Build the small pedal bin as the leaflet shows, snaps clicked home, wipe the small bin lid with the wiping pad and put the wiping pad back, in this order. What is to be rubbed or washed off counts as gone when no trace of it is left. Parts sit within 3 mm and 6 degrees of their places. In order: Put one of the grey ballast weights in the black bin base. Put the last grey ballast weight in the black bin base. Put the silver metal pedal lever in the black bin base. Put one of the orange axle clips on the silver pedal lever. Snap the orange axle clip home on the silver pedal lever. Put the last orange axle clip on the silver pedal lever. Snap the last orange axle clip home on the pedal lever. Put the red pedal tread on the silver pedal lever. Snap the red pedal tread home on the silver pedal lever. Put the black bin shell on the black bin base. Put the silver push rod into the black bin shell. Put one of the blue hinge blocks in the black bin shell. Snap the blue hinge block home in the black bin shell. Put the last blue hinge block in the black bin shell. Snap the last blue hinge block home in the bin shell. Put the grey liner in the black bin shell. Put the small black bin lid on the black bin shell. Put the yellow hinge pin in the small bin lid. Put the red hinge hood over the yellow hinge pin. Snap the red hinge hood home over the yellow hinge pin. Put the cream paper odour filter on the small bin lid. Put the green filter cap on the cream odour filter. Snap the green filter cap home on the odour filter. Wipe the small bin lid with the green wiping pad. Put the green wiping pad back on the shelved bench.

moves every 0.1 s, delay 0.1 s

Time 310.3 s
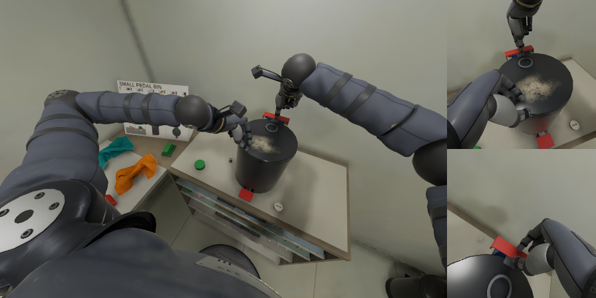C551 R553590365500600499544500590002t515534624i516559625m507544574r490540566l478539559e596552282 L520594328545586477454501411005t515468624i515439625m507457575r490460566l478461559e407559327

Rt500502500i500498500
Rt500504499i501496499
Rt500500501i500500501
Rt500504499i501496499r500500499
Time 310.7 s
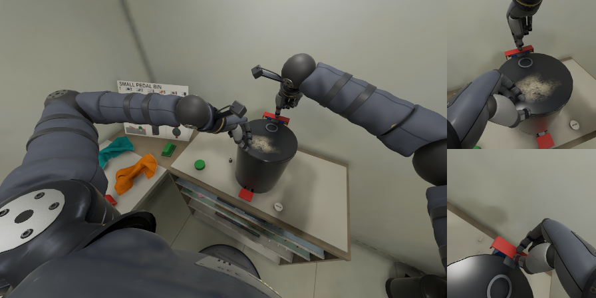C551 R553590365500600499544500590000t515538624i516556625m507544574r490540566l478539559e596552282 L520594328545586477454500411005t515468624i515438625m507456575r490460566l478461559e407559327

Rt499499501i499502501r500501500 Li499498501
R500503500t500499500
R500507500r500500501
R501511500t500499500
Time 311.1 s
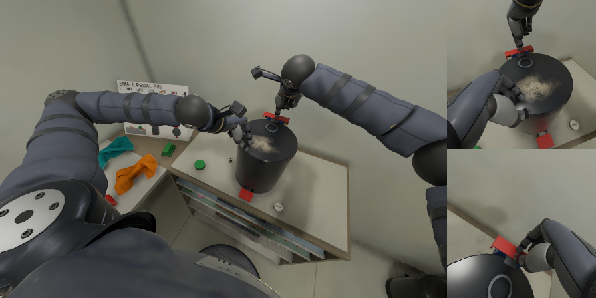C551 R553591364500600499544500590000t515538624i516556626m507544574r490541566l478539559e596552282 L520594328545586477454501411005t515468624i515438625m507457575r490460566l478461559e407559327

R501513500
R500517500i500501500
R500521500
R500523500
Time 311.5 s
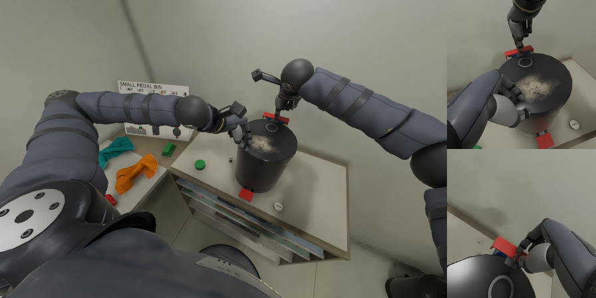C551 R553592366500600502544498590000t515538624i516554625m507544574r490540566l478539559e596554283 L520594328545586478454501411006t515468624i515437626m507457575r490460566l478461559e407559328

Ri500503501 Li500501500
R499522499
Ri499504501 Li500502500
R499516499t500501500
R499504499i499505502e499496501
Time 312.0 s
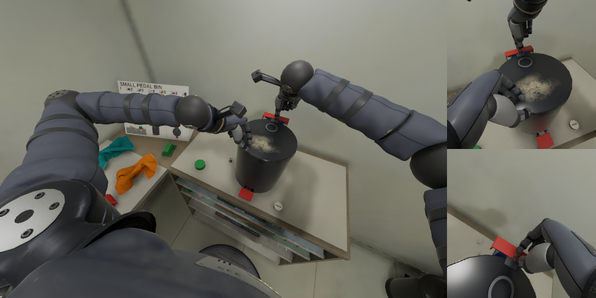C551 R553592366500600503544497590000t515537625i516554625m507544574r490540566l478539559e596554283 L520594328545586478455501411006t515468624i515437626m507457575r490460566l478461559e407560328

R500494500e498491501 Li500502500
R500485501e498489501 Li500501500
R500483500i500499500
R500490499i501497499 Li499498500
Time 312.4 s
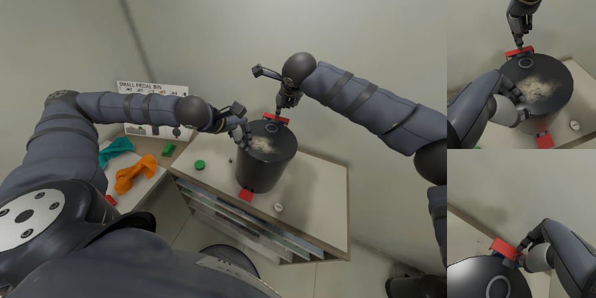C551 R553589364500600500544500590000t515538625i516559627m507544574r490540566l478539559e596552282 L520595328545586477454500411004t515468624i516441626m507457575r490460566l478461559e407560327

hold
R500500501i500498499
Li499499500
hold
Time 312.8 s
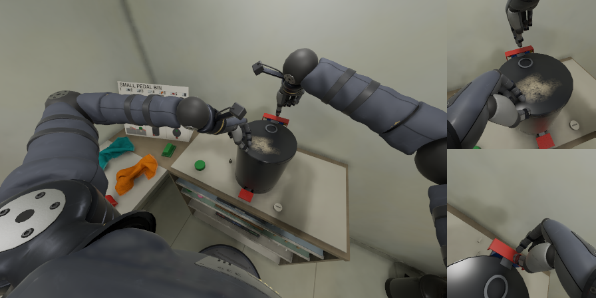C551 R553588364500600499544501590000t515538625i516556625m507544574r490540566l478539559e595551282 L520595328545586477454500411004t515468624i516440625m507457575r490460566l478461559e407560327

R501499499 L500501499500500501500i499498500
R505491494500499500500 L501492497500501502500i499498500
R512484487500497500500 L505482492501502503500
R522485475500495500500 L515484480505506505500
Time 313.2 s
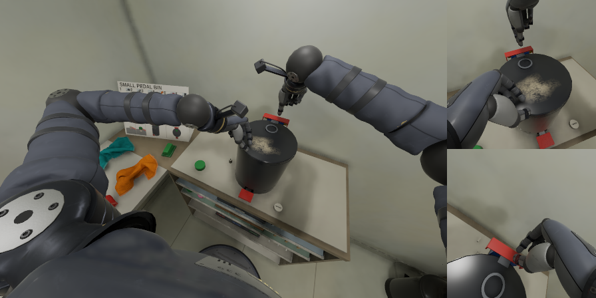C551 R554585362500600500543500590000t515538625i516556625m507544574r490540566l478539559e597550281 L521592327543587477454500411005t515468624i515438625m507456575r490460566l478461559e408559327

R531489464500493501500 L523494468507511508500t500504500i500496500
R536492459500491501500 L527500463508513510500t500513500i500488500
R536492460500491500500e540499459 L528501463509512510500t500516500i500485500e557486520
R534492461499491500500 L526501463509512509500e560483515
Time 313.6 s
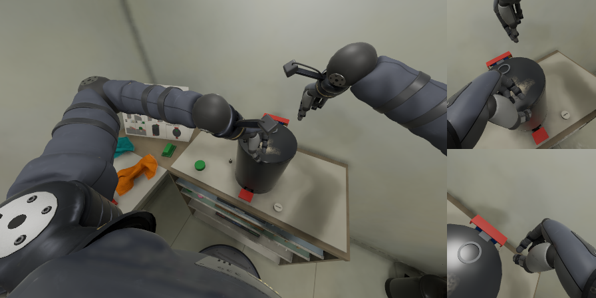C551 R567580347500600500532500595000t515538625i516556625m507544574r490540566l478539559e612550269 L529590314529594481440503420016t515475625i515431625m507457575r490460566l478461559e424555336

R532491461499491500500 L525501463508513509500e561484510
R532492460499492500500 L525502464508513510500e564485504
R532492462500492500500 L526505464509512510500e564484499
R527493468500493501500 L527514467508512509500
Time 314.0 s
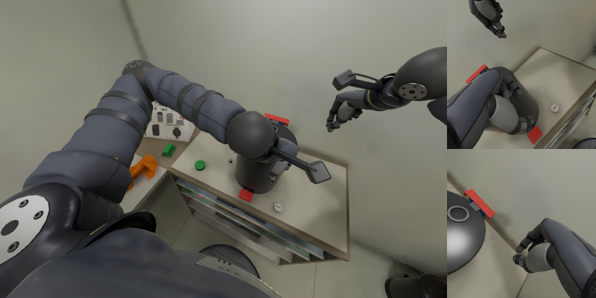C551 R582577330500600500519500598000t515538625i516556625m507544574r490540566l478539559e627550249 L540591298512599490425503434029t515484624i515423625m506457575r490460566l478461559e452548340

R520495477499495501500 L526524473507511508500
R510498489 L520536486505508506500
R501499498 L513545499503505503500
Re500500501 L508548508e506526499
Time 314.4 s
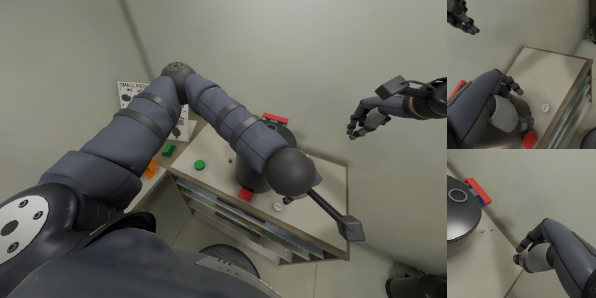C551 R589574321499600500513500599000t515538625i516556625m507544574r490540566l478539559e632551236 L550603289500600500416499445030t515484624i515423625m506457575r490460566l478461559e474548337

L506549512e500527499
L506549513e495530500
L506549512e495530499
L506549512e497528497
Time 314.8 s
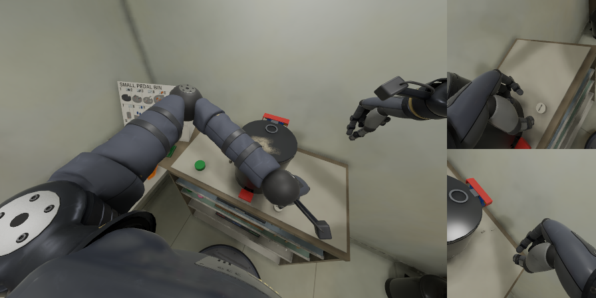C551 R589575321500600499513501599000t515538625i516556625m507544574r490540566l478539559e632552236 L553626294499600500416499446030t515484624i515423625m506457575r490460566l478461559e476561336

L505548512e498527496
L503540508
L501529504
L500515501
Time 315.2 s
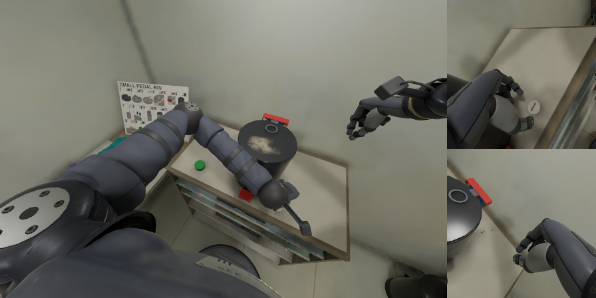C551 R589575321500600499514501599000t515538625i516556625m507544574r490540566l478539559e632551236 L555645298499600500416499446030t515484624i515423625m506457575r490460566l478461559e475572334

L500505500
hold
hold
L500509500
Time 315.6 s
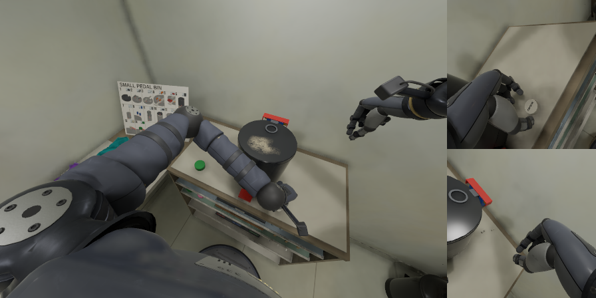C551 R589575321500600499514501599000t515538625i516556625m507544574r490540566l478539559e632552236 L555648298500600500416500446030t515484624i515423625m506457575r490460566l478461559e474575334

L501519501
L501519501e501509497
L500513500
L500506500
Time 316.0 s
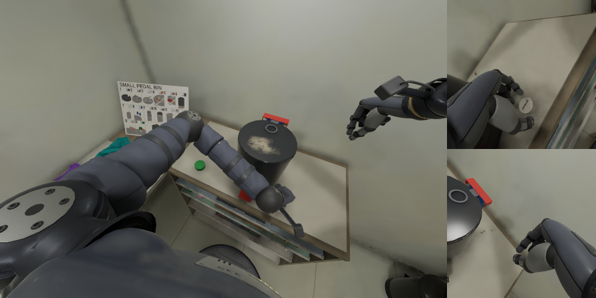C551 R589575321500600499514501599000t515538625i516556625m507544574r490540566l478539559e632552236 L556654298500600500416500446030t515484624i515423625m506457575r490460566l478461559e475579333

hold
hold
L499500500t500495500i500504500
Lt500494500i500505500
hold
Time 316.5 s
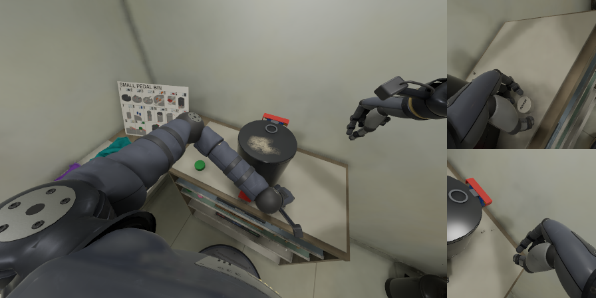C551 R589575321500600499514501599000t515538625i516556625m507544574r490540566l478539559e632552236 L556655298500600500416500446029t515484624i515423625m506457575r490460566l478461559e475580333

Lt500495500i500505500
Lt500496500i500505500
Lt500496500i500505500
Lt500496500i500505500
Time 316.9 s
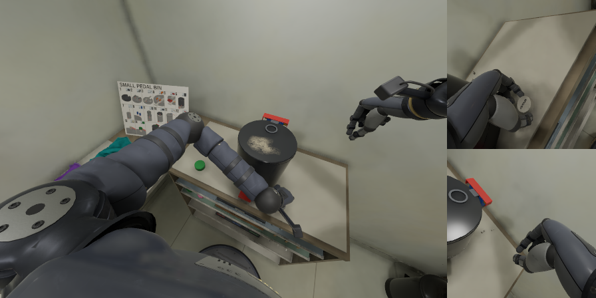C551 R589575321500600499514501599000t515538625i516556625m507544574r490540566l478539559e632552236 L556655298500600500416500446019t515477625i515429625m506457575r490460566l478461559e474580333

Lt500495500i500505500
Lt500496499i500504499m500500499
Lt501491498i501509498m500500497r500500498l501500499
Lt501486496i502514496r500500497l501500497
Lm500500497
Lt501485496i502515496m500500497r500500497
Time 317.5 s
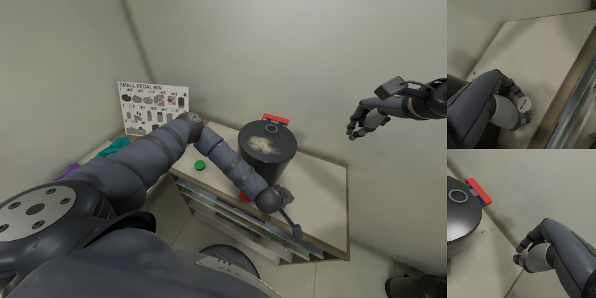C551 R589575321500600499514501599000t515538625i516556625m507544574r490540566l478539559e632552236 L556655298500600500416500446014t515474624i515433625m507456572r490460564l479461557e474580333

Lm500500497r500500497l501499498
L500498500m500500497l501499498
L500491500m500500497r500500497l500499498
L500483500
